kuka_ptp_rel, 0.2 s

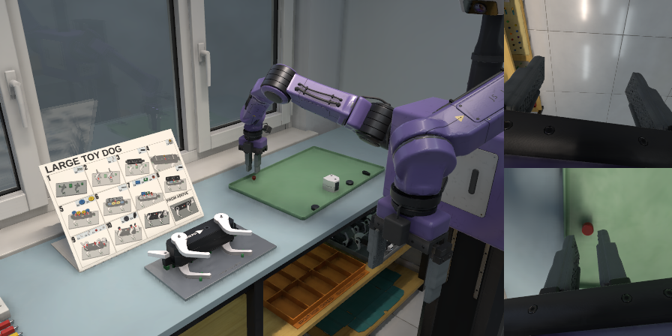R joints 124 50 -74 80 73 -65 -123, 108 -755 774, 0 0 -100, -42 91 0, 24. L joints 161 1 16 97 15 -77 39, 492 151 1017, 0 0 -100, 0 100 0, 94. Torso joints 657. Base. Camera 1026 476 1461, -54 -73 -41, -80 60 -1

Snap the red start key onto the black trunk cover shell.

R: PTP_REL {A1 -1.36, A2 1.95, A3 2.46, A4 -1.26, A5 -0.80, A6 2.00, A7 -0.51}
L: PTP_REL {A1 -0.06, A2 0.03, A3 -0.03, A4 -0.04, A5 -0.02, A6 0.01, A7 -0.04}
